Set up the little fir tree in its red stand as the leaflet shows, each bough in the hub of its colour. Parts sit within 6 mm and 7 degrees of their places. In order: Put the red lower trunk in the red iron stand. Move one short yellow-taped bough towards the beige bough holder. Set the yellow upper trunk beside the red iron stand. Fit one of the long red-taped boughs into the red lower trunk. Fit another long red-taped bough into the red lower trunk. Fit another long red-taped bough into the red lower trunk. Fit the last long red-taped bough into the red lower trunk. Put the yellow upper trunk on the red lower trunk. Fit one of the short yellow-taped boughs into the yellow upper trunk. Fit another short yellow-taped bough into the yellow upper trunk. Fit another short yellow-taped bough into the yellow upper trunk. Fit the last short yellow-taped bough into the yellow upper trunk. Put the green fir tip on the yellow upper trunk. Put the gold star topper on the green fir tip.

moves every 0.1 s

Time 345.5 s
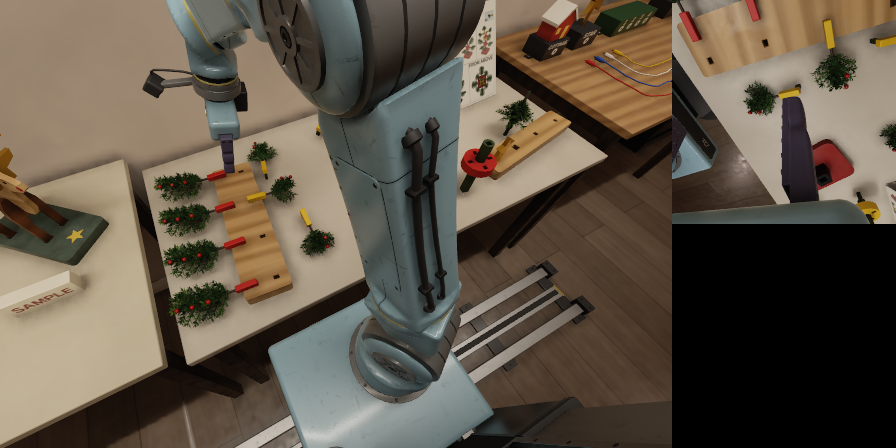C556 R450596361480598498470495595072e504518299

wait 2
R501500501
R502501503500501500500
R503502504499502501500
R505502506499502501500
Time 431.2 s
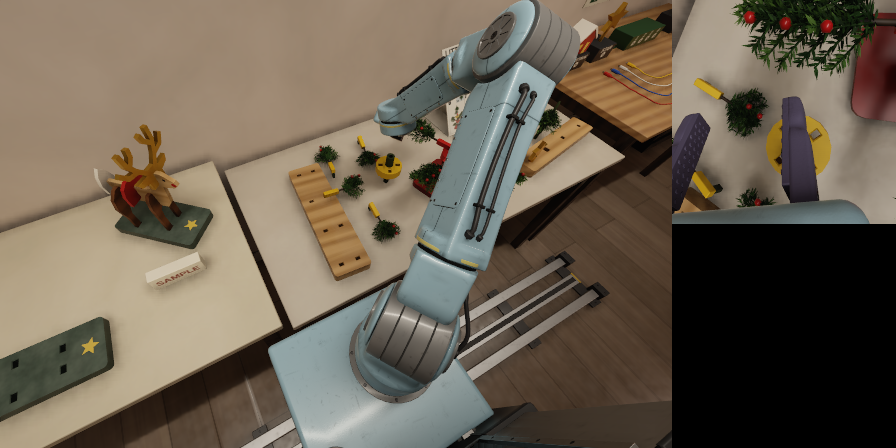C556 R552650434533569565587505450054e562554355

R490503483501511497500e488500506
R491502483501510497500e489500505
R492501483500510497500e489500504
R493501485500509497500e490501504
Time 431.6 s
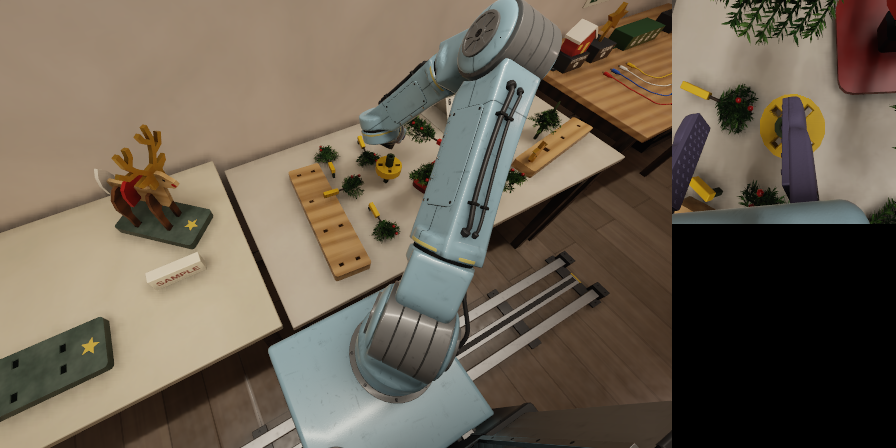C556 R548651428544567560579503439054e558554357

R494500486501507497500e491500504
R495500486501507497500e492500503
R496500487501506498500e494500502
R496500490501505498500e494500502
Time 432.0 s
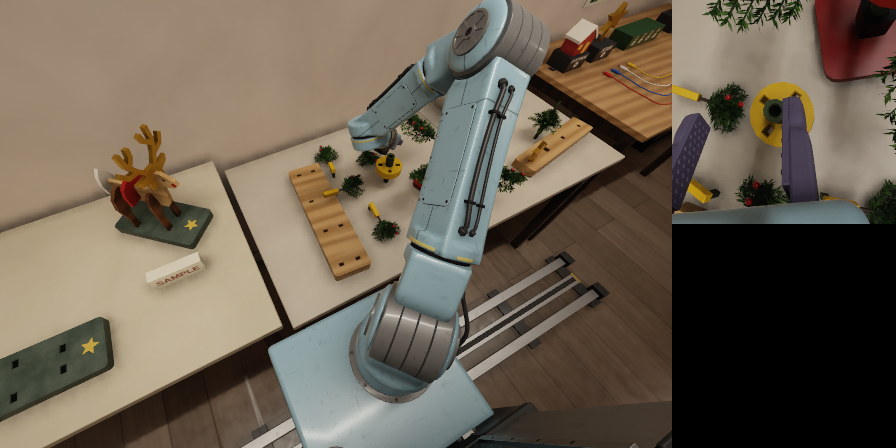C556 R546651421553564556572501431054e554554358

R497499492501504498500e495500502
R498499493500503498500e496500501
R499499495500502499500
R499500497
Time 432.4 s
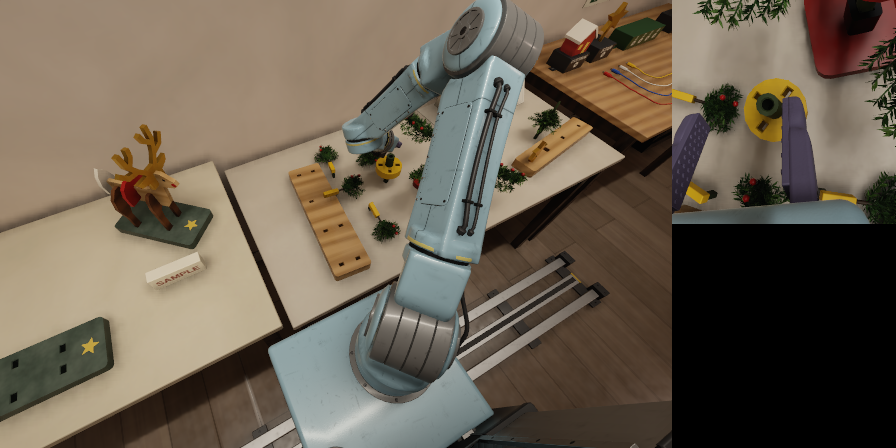C556 R545650419556562554569500428054e553554358

R499500499500501500500
hold
hold
hold
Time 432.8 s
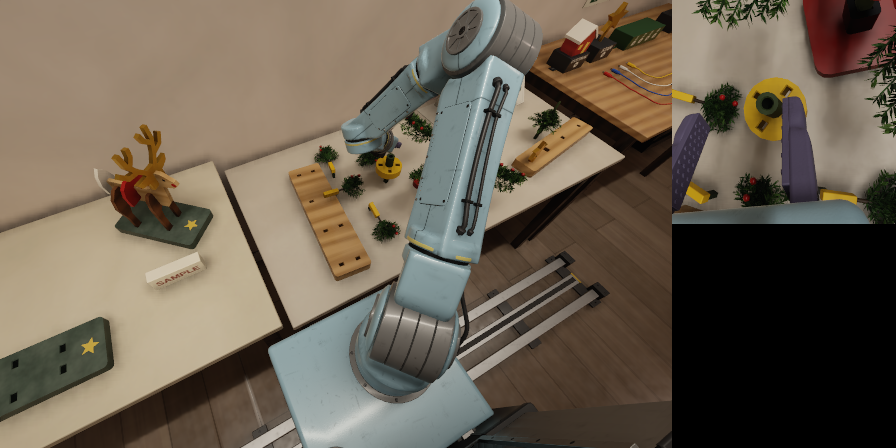C556 R545650418557562554569500427054e552554358

R501510502
R501520504
R502530505
R502535506e503529519
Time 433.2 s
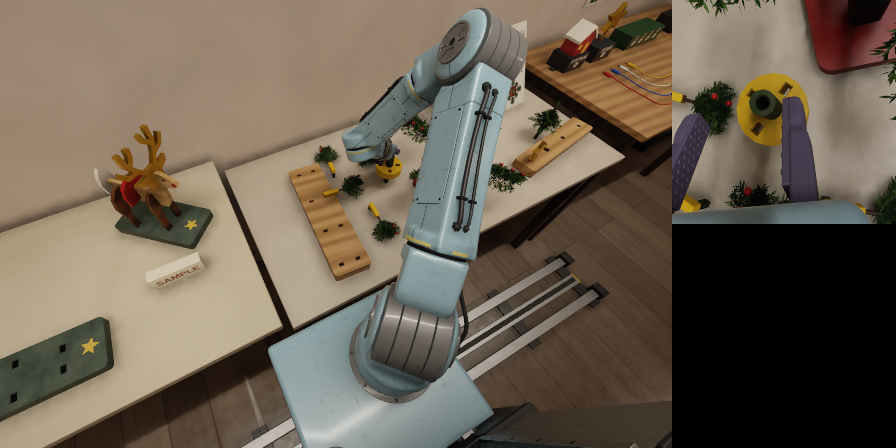C556 R545660420557562553569500427054e552560363

R503536508e504532519
R504533510e503530516
R505528511
R506524511
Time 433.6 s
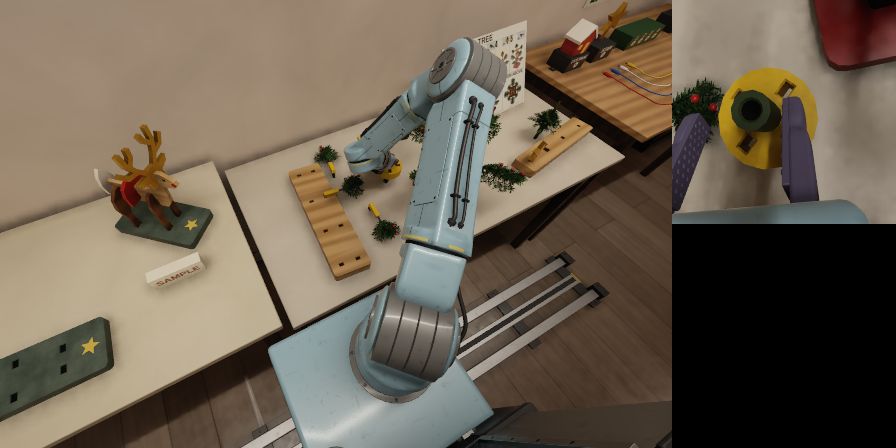C556 R547673425557562553569500427054e553573370

R504515509
R501507506
hold
R500500501
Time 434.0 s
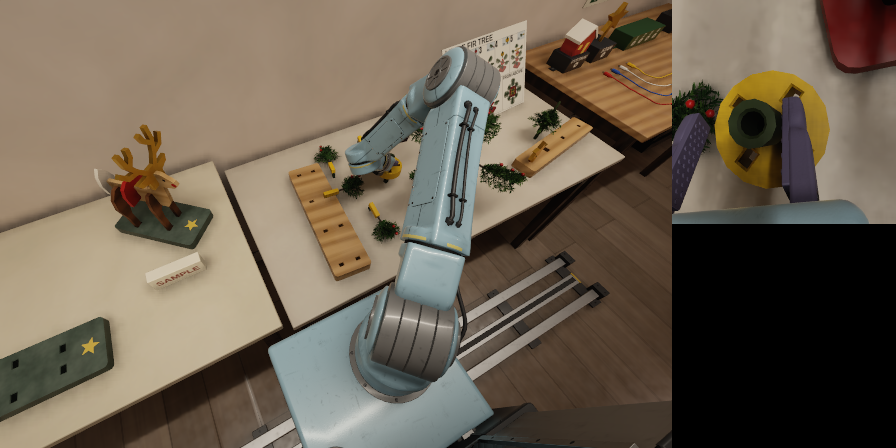C556 R548677427557563553569500427054e553577372

hold
hold
R500500500501500500460
R500500500501500500460
R500500500500500500460
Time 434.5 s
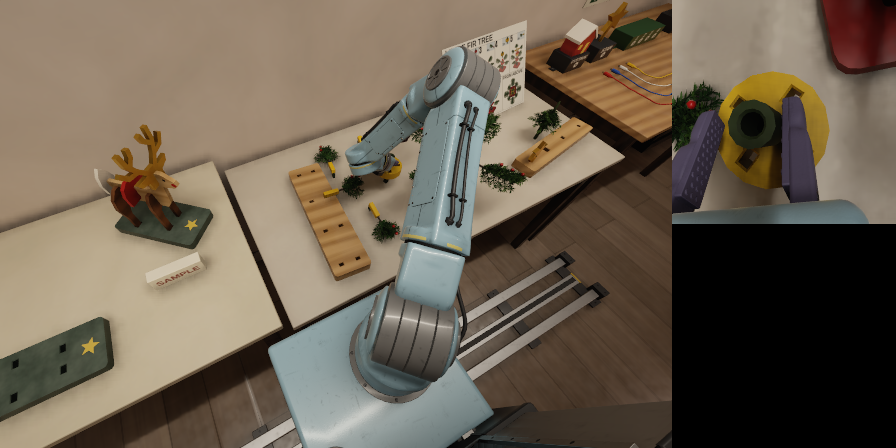C556 R548677427557562554569500427036e553577372

R500500500500500500460
R500500501500500500470
hold
R500500500
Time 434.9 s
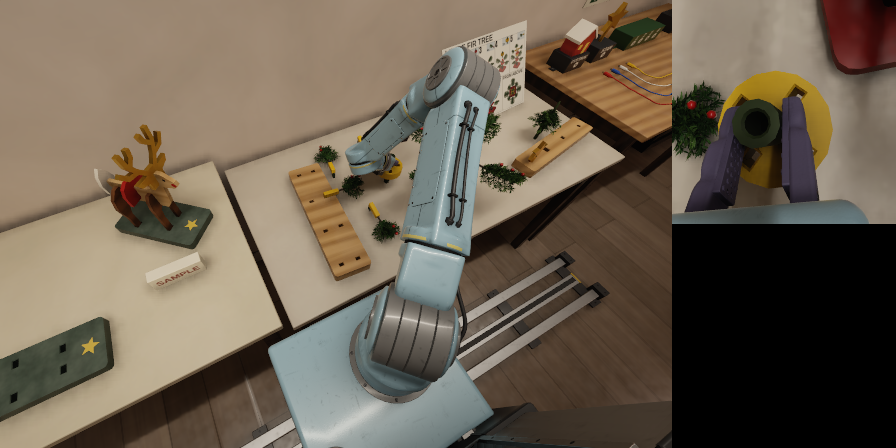C556 R548676427557562554569500427025e553577372

R500497500
R500492500
R500484500
R500478500e503483491
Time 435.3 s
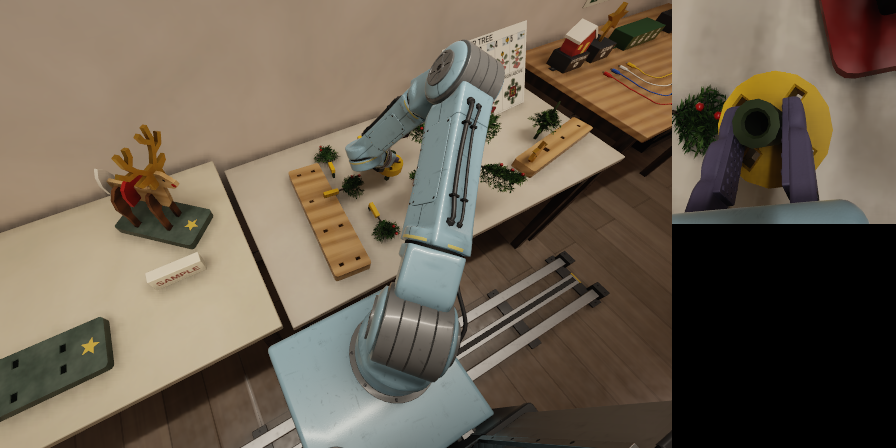C556 R548672427557562554569500427025e553574370

R502471500e505479488
R505466499e505474484
R512460499e508469479
R520456499e512466474
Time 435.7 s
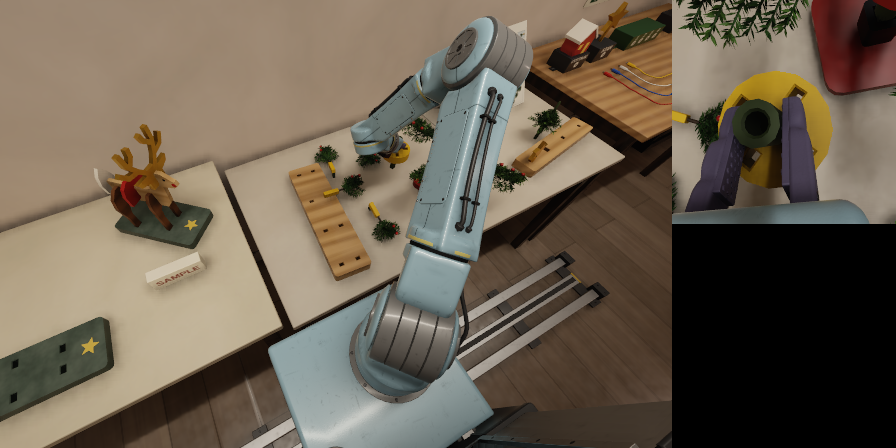C556 R552656427557562554569500427025e556563364

R527454499e515466470
R532454499e516467467
R534455499e515470466
R535456499500499500500e513473467
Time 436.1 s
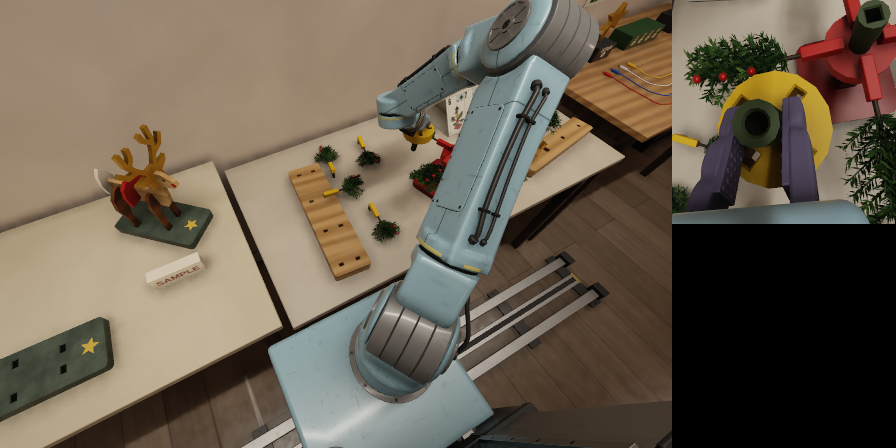C556 R565636426557562554569500428025e562549350

R535457498e511475467
R533462498e509480471
R526471499
R517483499
